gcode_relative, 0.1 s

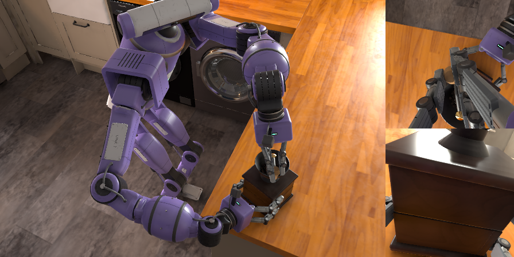R 579 -287 55, 36 90 -25, 93 -37 0, 115. L 613 -330 268, 26 -22 -94, -90 -41 -15, 15. Camera 698 -891 1053, -34 57 -74, 89 44 -7

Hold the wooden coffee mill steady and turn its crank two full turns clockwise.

T1 G91 G1 X0.0 Y0.1 Z0.0 A0.0 B0.0 C0.0 S105.8
T2 G91 G1 X-17.1 Y1.7 Z0.2 A2.1 B-1.1 C-7.0 S13.6
